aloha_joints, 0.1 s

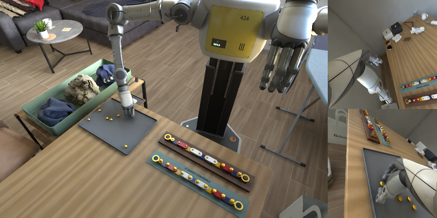R joints -4 84 -54 103 -36 5 91, 373 -435 11, 0 1 -100, 79 62 1, 14, tips 16 29 122, 18 73 124, 7 47 80, -11 44 71. L joints 100 63 -58 123 83 -96 81, 580 127 582, 0 0 -100, -100 0 0, 104, tips 9 10 133, 25 -112 135, 6 -113 135, -11 -113 131. Torso joints 774. Base. Camera 1056 45 863, -66 -27 -71, -37 93 -1
[1.742, 1.094, -1.015, 2.141, 1.453, -1.681, 1.419, 1.00, 0.009, 0.010, 0.133, 0.025, -0.112, 0.135, 0.006, -0.113, 0.135, -0.011, -0.113, 0.131, -0.066, 1.466, -0.938, 1.806, -0.630, 0.094, 1.583, 0.14, 0.016, 0.029, 0.122, 0.018, 0.073, 0.124, 0.007, 0.047, 0.080, -0.011, 0.044, 0.071, 0.774, 0.000, 0.000, 0.000]

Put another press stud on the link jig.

[1.742, 1.093, -1.015, 2.140, 1.453, -1.681, 1.419, 1.00, 0.009, 0.010, 0.133, 0.025, -0.112, 0.135, 0.006, -0.113, 0.135, -0.011, -0.113, 0.131, -0.067, 1.457, -0.937, 1.796, -0.630, 0.095, 1.577, 0.14, 0.016, 0.029, 0.122, 0.018, 0.073, 0.124, 0.006, 0.047, 0.080, -0.011, 0.044, 0.071, 0.774, 0.000, 0.000, 0.000]
